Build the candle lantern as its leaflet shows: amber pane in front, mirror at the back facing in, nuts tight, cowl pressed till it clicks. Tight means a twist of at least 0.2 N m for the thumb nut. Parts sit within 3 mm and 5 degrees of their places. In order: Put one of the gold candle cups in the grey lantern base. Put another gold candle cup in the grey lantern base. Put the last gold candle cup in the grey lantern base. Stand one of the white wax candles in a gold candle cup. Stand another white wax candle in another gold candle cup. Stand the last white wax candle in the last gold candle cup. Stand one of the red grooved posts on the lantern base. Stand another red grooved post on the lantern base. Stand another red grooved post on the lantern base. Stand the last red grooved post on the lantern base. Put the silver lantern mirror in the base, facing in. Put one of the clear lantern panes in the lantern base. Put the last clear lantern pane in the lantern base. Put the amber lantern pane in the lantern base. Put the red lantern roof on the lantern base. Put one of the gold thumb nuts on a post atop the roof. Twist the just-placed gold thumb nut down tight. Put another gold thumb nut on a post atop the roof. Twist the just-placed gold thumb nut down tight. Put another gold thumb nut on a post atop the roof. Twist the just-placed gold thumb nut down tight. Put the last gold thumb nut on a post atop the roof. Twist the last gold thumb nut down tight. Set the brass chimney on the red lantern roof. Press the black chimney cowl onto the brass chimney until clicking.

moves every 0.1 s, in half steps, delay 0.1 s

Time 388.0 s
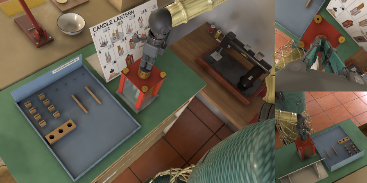C558 R541701405500600500541500591013e646597441

R500500498500500500516
hold
hold
hold
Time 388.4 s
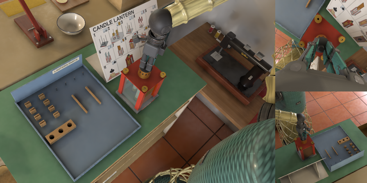C558 R541701405500600500541500591030e646597441

R500490500
R500466500
R501444494e519486490
R505428487500500500503e524482487
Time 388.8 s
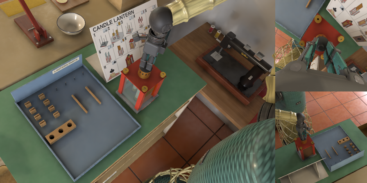C558 R541697405500600500541500591029e648596441

R514424479500500498513e527476484
R524428463e530474481
R531436450500500500511e532474479
R534440445e532476479
